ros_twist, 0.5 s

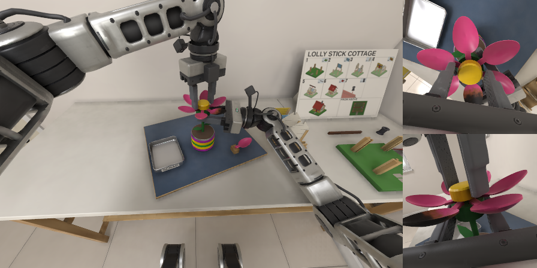R 475 -4 161, 13 99 3, 99 -13 0, 44. L 475 -6 202, 0 0 -100, 55 -83 0, 47. Base. Head 0 45. Camera 121 0 421, 70 0 -71, 0 -100 0

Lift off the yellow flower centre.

right_twist: {linear: {x: 0.000, y: 0.000, z: 0.000}, angular: {x: 0.00, y: 0.00, z: 0.00}}
right_gripper: {position: 0.034}
left_twist: {linear: {x: -0.001, y: -0.001, z: 0.000}, angular: {x: 0.00, y: 0.00, z: -0.01}}
left_gripper: {position: 0.001}
cmd_vel: {linear: {x: 0.000, y: 0.000}, angular: {z: 0.000}}
head: {pan: 0.00, tilt: 0.00}
